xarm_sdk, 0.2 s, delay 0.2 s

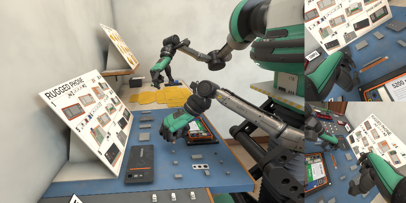R 407 -201 169, -10 12 -99, 74 67 0, 36, tips 15 12 112, 15 82 113, 7 43 74, -10 40 67, -21 39 59. L 395 -7 22, 1 -16 -99, -100 -2 0, 3, tips 17 -34 106, 18 -60 108, 6 -44 75, -10 -40 66, -22 -39 60. Base. Camera 446 508 349, 3 -95 -32, -100 0 -8
right.set_servo_cartesian([406.6, -201.4, 169.1, 179.8, -9.1, 131.9])
right.set_gripper_position(315)
right.move_thumb(15.3, 12.1, 111.8)
right.move_index(14.9, 82.2, 112.5)
right.move_middle(6.6, 43.1, 74.3)
right.move_ring(-9.9, 40.1, 66.6)
right.move_little(-21.0, 38.7, 59.5)
left.set_servo_cartesian([394.9, -7.0, 21.7, -179.9, -9.1, -88.8])
left.set_gripper_position(28)
left.move_thumb(17.3, -33.7, 106.1)
left.move_index(18.1, -60.2, 107.5)
left.move_middle(6.3, -43.6, 74.5)
left.move_ring(-10.3, -40.1, 65.9)
left.move_little(-21.8, -39.2, 59.6)
base.move(0.0, 0.0, 0.0)

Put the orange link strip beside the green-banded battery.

right.set_servo_cartesian([406.7, -201.4, 169.0, 179.8, -9.2, 131.9])
right.move_thumb(15.2, 12.0, 111.8)
right.move_index(14.4, 81.5, 112.7)
right.move_middle(6.6, 43.2, 73.6)
right.move_ring(-10.7, 40.3, 66.0)
right.move_little(-20.7, 39.1, 59.6)
left.set_servo_cartesian([395.2, -8.6, 15.6, -180.0, -9.1, -88.6])
left.set_gripper_position(30)
left.move_thumb(17.4, -33.4, 106.1)
left.move_index(18.0, -59.6, 108.1)
left.move_middle(6.2, -43.6, 74.6)
left.move_ring(-10.3, -40.2, 66.0)
left.move_little(-21.5, -39.3, 59.7)
